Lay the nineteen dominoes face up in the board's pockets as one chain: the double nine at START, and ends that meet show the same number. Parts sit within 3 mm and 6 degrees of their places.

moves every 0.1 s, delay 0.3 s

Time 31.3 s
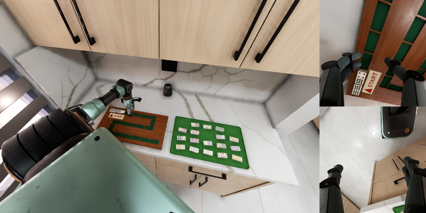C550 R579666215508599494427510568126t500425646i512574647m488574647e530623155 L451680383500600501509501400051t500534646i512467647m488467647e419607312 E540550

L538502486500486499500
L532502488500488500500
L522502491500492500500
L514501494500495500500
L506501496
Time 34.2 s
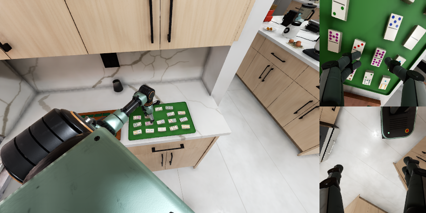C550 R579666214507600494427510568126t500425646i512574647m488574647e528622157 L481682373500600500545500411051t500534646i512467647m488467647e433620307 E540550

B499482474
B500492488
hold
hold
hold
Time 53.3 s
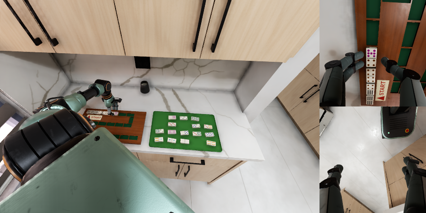C550 R579666215508599494427510568126t500425646i512574647m488574647e530623154 L418681386500600500492500400039t500528646i512472647m488472647e406594313 E540550

L546498483500499500500
L547498482
L549499482499499499500
L549499482
L548499482500499500500
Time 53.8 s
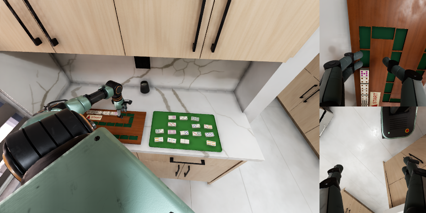C550 R579666215508599494427510568126t500425646i512574647m488574647e530623154 L437680380500600500493500400043t500530646i512471647m488470647e407597310 E540550

L550499482
L548498483500499500500
L548498482
L549499481500499500500
L550499482
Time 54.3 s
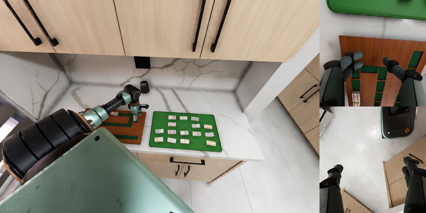C550 R579666215508599494427510568126t500425646i512574647m488574647e530623155 L464680370500600500495500400043t500530646i512471647m488470647e419612306 E540550

L548499483500499500500
L547500482
L547502482
L547504482500499500500
L542506484
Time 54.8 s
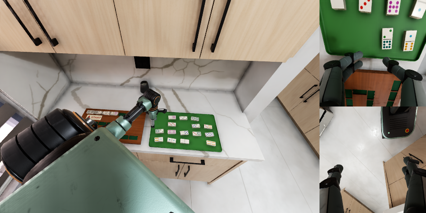C550 R579666215508599494427510568126t500425646i512574647m488574647e530623155 L491680361500600500497500400043t500530646i512471647m488470647e442625299 E540550

L533507487
L524508491
L515507494
L506503496
hold
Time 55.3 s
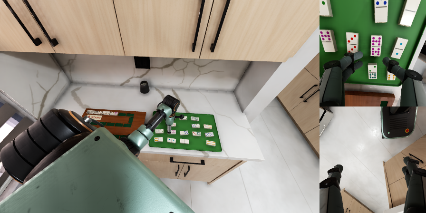C550 R579666215508600494427510568126t500425646i512574647m488574647e529623155 L514683353500600499498499400043t500530646i512471647m488470647e464628291 E540550

hold
hold
L499500500
L498500500
hold
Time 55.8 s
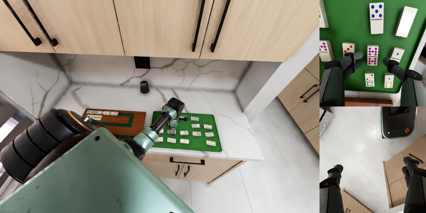C550 R579666215508600494427510568126t500425646i512574647m488574647e529622155 L519685351500600499498499400043t500530646i512471647m488470647e469628290 E540550

hold
hold
L499507499501499500500t500494500i500506500m500506500
L499513499
L500512498t500494500i500506500
L500507499t500494500i500506500m500506500
